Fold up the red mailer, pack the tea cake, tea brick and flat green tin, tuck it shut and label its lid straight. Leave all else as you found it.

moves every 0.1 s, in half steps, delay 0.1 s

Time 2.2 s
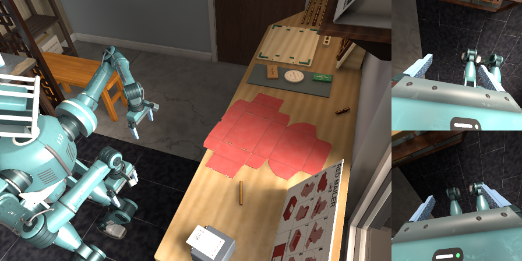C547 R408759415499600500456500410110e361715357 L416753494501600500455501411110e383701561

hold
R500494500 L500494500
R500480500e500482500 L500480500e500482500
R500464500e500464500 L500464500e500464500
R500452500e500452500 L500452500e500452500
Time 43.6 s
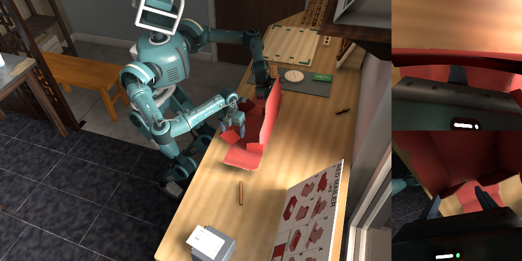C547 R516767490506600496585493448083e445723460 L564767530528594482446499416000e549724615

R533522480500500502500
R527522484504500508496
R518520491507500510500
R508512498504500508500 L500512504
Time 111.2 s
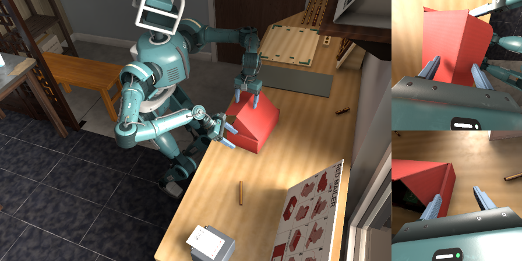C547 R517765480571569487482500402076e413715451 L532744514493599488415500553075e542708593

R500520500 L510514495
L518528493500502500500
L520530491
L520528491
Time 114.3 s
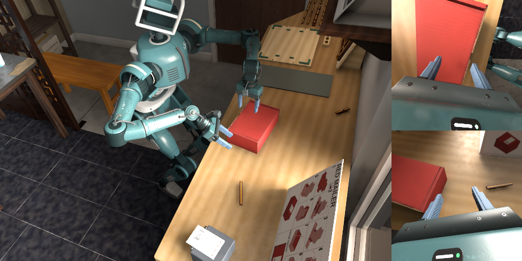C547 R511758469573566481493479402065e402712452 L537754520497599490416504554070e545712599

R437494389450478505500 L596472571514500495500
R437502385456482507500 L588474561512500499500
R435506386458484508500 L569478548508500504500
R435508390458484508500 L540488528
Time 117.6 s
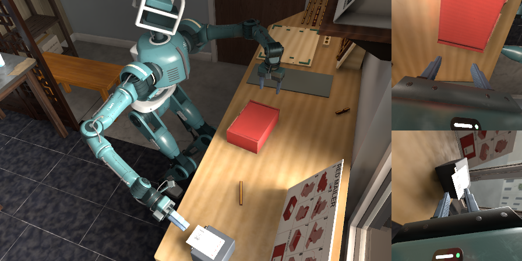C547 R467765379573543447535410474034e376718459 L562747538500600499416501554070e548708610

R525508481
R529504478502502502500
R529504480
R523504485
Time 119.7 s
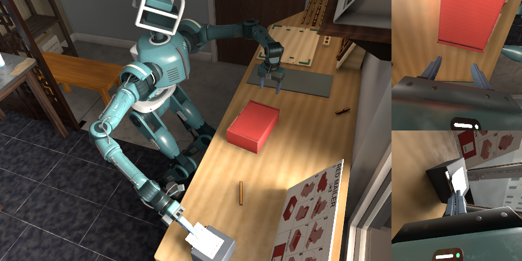C547 R474763373570547446537412472000e386716455 L562747538500600499416501554070e548708610

R494428502
R501434520
R519458553498500498500
R535480582498500496500
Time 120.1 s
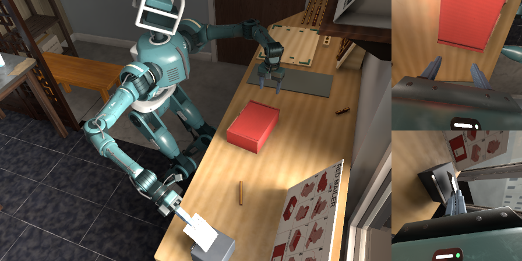C547 R474750376570547446537412471000e382714457 L562747538500600499416501554070e548708610

R544488598498498496500
R546486604496498496500
R548486609496500494500
R551484613496500494500
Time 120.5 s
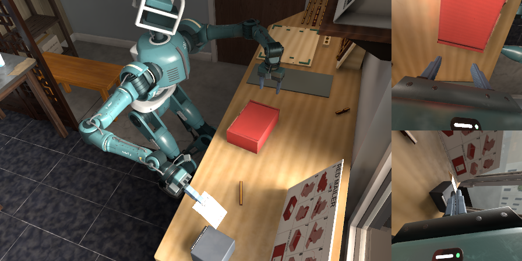C547 R483747397572544446535410474000e377716459 L562747538500600499416501554070e548708610

R551486615496498494500
R551486615496498494500
R551486615498500494500
R551488615498500494500
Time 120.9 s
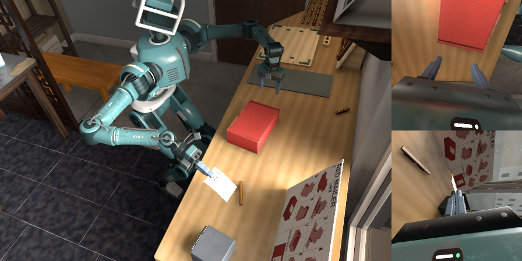C547 R493744421574539445531408477000e377716459 L562747538500600499416501554070e548708610

R551490617498498494500e553478479
R549492615498498496500e571470478
R549492615496498496500e589468479
R549496615496500496500
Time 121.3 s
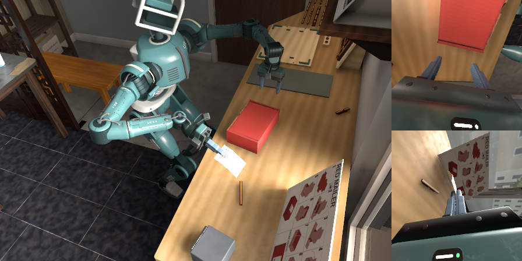C547 R504742445575535444528406479000e389711455 L562747538500600499416501554070e548708610

R549502615498500496500
R551508617498498496500
R549512613496498494500e643488510
R549514615e652494525
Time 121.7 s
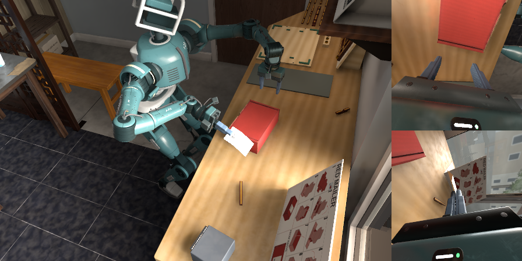C547 R514742470577531444525405482000e413707452 L562747538500600499416501554070e548708610

R549518615498500496500e653506539
R551524613498500496500e649510555
R549526611496498494500e640510570
R546528609496498496500e625518575
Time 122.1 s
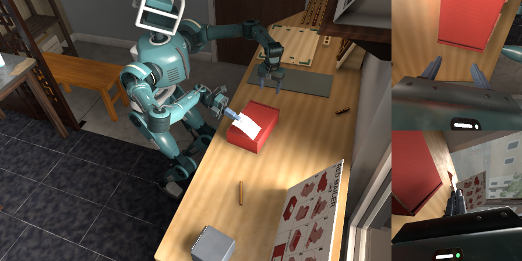C547 R524746494578527443522404484000e444707459 L562747538500600500416501554070e548708610

R539528592498498496500
R530526568
R514516535
R505504512
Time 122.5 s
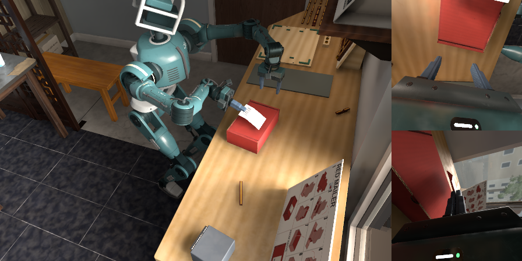C547 R531752511579524444520403486000e465712474 L562747538500600499416501554070e548708610

hold
hold
R502516496498502500500 L490506473500500498460
R504532496 L477512445500500496460
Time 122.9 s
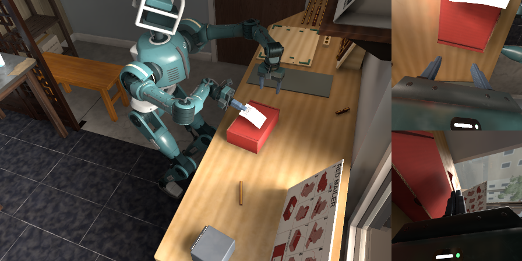C547 R531752512579524444520403486000e467713475 L562747538500600499416501554070e548708610

R500540498 L465518422500500494460
R496534502 L463520414498500494460
R492532504 L463522408496500494460
R492528504e506512508 L463526408496500494460
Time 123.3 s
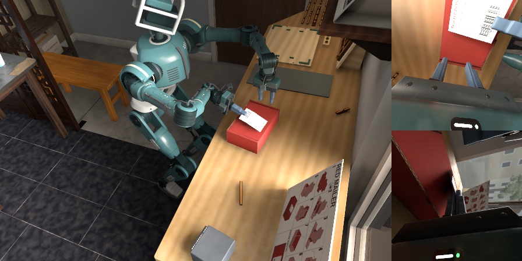C547 R531759511579524443520403486000e468717476 L555750521504600499416504554038e545709597

R494522502 L467530412496500494467
R496514502 L472534424496500494500
R498508502 L481538445496500494500
L490542467e483514475
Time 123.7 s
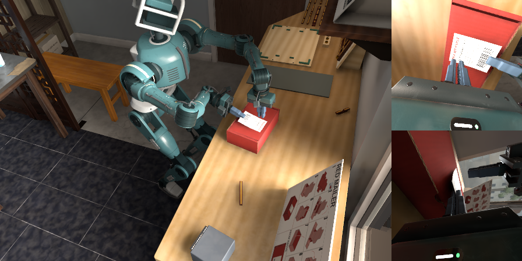C547 R530764512579524443520403486000e469720477 L549757504508600496416509554002e536711581

L495538486e493512490
L498534496
L500526500
L502518502
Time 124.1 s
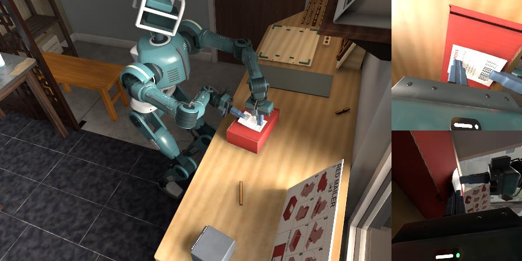C547 R530764512579524443520403486000e469721477 L548765501509599495416510554000e534714578

L500514500
L500514500
hold
hold
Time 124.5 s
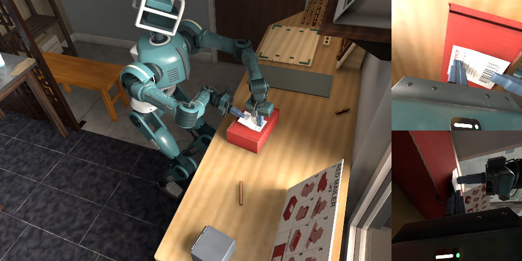C547 R530763512579524443520403487000e469720477 L548766501509599495416511554000e534715578

R500500500502500500510
L500514500500500500500
hold
hold
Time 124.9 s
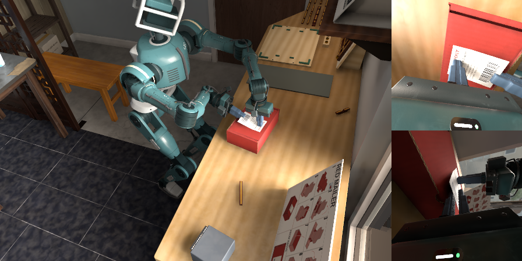C547 R530763512579524443520403486010e468720477 L548766501510599495416511554000e534716578

R494498504
R481494513
R465482512506500504500
R454464495515502509500
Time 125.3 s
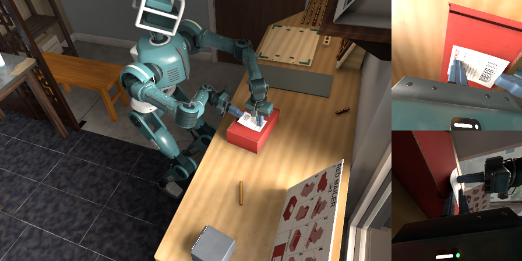C547 R527762514579525443520403486010e469721477 L548766501510599494416511554000e534716579

R448452461527502516500e432458438 Le502506500
R444450431541504524500e384450409 Le502506500
R443456411548506529530e348454405
R438466403548508531500e329466418
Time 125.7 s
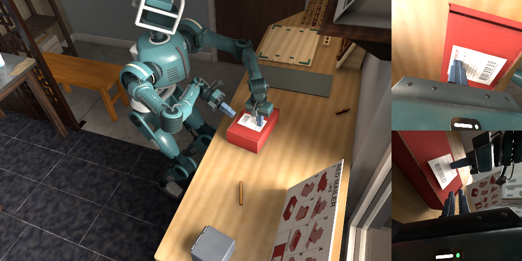C547 R516753505572547450532412464012e455714465 L548766501510599494416511554000e534715579

R443470411540506526500
R450474429527506516500
R465480450515504509500 L500506500500500502528
R485492477 L500494500
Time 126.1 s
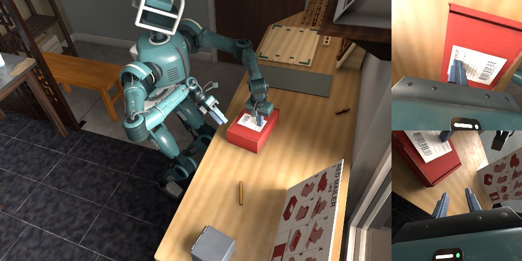C547 R505746488561569461543430442040e424709453 L548766501510599494416511554000e534716579

L492482506502500504500
R500500500 L477470515504500506500
L463472524506500508500
L452486531507500510500
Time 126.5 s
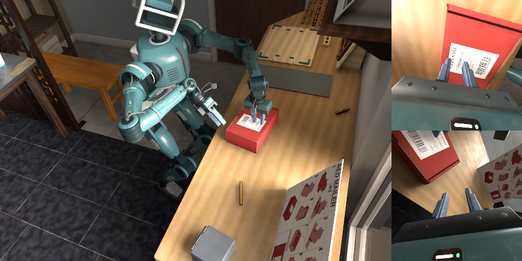C547 R504746486560570462543431442040e419708452 L545762503506600496416507554028e535714579

R500500498500500502500 L456506531507500510500
L465520524504500508500e511508515
R502500500 L479526513
L492524504502500502500
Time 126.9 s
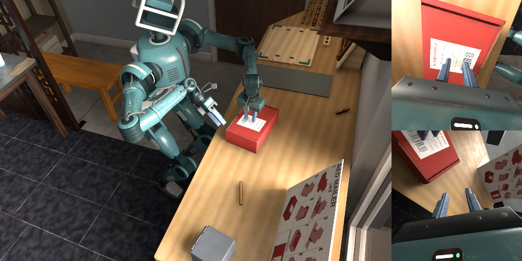C547 R503746486560571462544432442040e419708452 L536763509501600500416501554028e538715583

L498520502
L498518500
L500514500
hold
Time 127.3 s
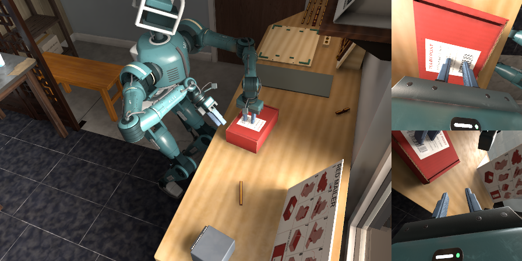C547 R504746486560571462544432442040e419708452 L536766509501600500416501554028e538717584

L500514500
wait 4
R502502496
hold
hold
hold
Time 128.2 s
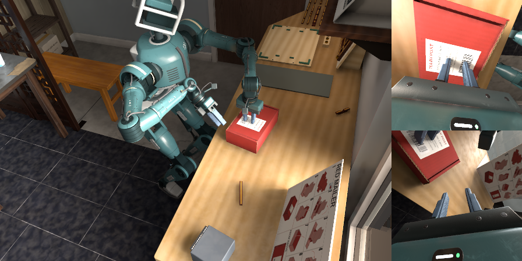C547 R504746486560571462544432442040e419709452 L536766509501600500416501554028e538717584

L500496500
L500476502502500502522
L507446512
L516428529
L536434562
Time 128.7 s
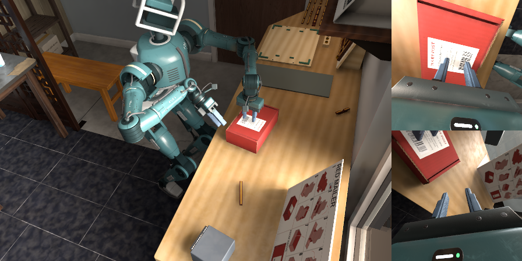C547 R504746486560571462544432442040e419709452 L536761510500600501416500554040e538714584

L553452593e543478592
L565464610e542482606
L563470611e534490604
L560472609e524494605
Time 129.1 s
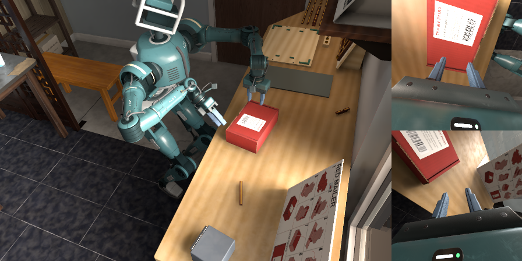C547 R504746486560571462544432442040e419708452 L546750527500600500416500554050e546709600

L560470607e518490597
L556476597e507478592
L547478579e502476572
L525488547e499488544
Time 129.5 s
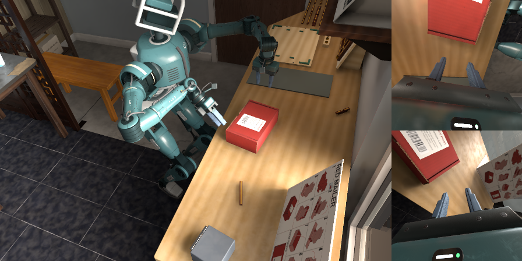C547 R504746486560571462544432442040e419708452 L558744549500600500416500554050e549707621

L509494516
L500500502
hold
hold
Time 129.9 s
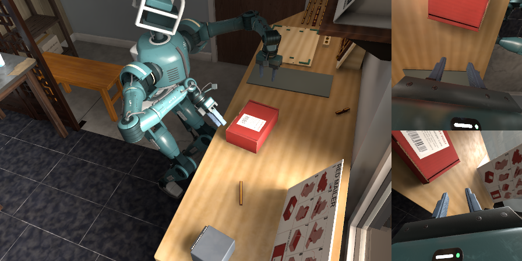C547 R504746486560571462544432442040e419708452 L562742555500600501416500554050e549705626

hold
hold
hold
hold
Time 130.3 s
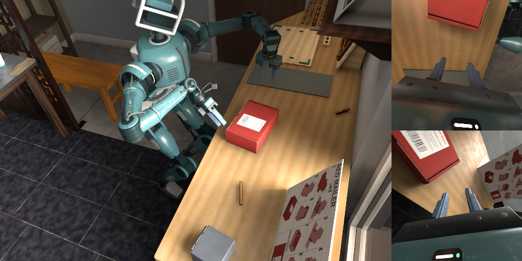C547 R504746486560571462544432442040e419708452 L561742555500600501416500554050e549705627

hold
hold
hold
hold
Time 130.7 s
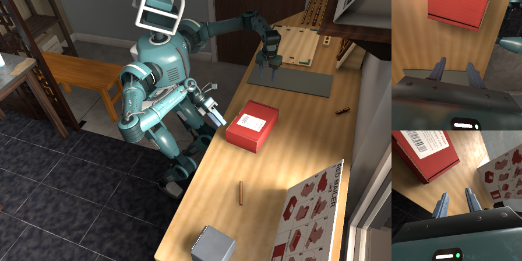C547 R504746486560571462544432442040e419708452 L561742555500600501416500554050e549705626

done
